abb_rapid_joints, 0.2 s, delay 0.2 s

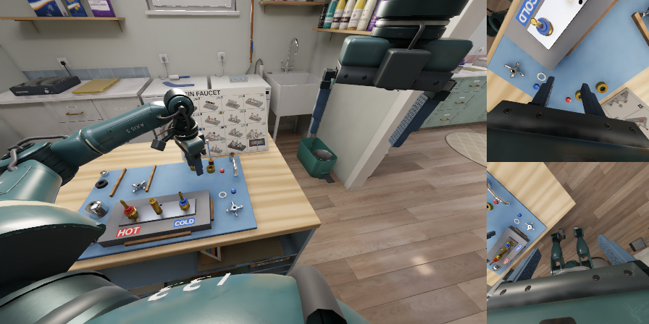R joints 128 25 -94 95 -55 99 -108, 388 -66 358, 0 0 -100, 0 -100 0, 110. L joints 64 61 -56 108 -98 104 12, 429 308 130, -1 0 -100, 51 86 -1, 51. Torso joints 417. Base. Camera 109 28 493, 71 25 -66, 33 -94 0
T_ROB_R: MoveAbsJ [127.8,24.8,-93.9,94.9,-54.7,98.8,-108.3], vmax, fine, tool0;
T_ROB_R: g_MoveTo 110.0;
T_ROB_L: MoveAbsJ [63.9,61.0,-56.2,108.4,-98.2,104.0,12.3], vmax, fine, tool0;
T_ROB_L: g_MoveTo 51.0;
Set_torso [416.5];
Set_base [0.0,0.0,0.0];

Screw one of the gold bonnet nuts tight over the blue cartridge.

T_ROB_L: MoveAbsJ [64.1,53.0,-56.5,93.7,-104.4,102.9,44.9], vmax, fine, tool0;
Set_base [-0.3,0.0,0.0];
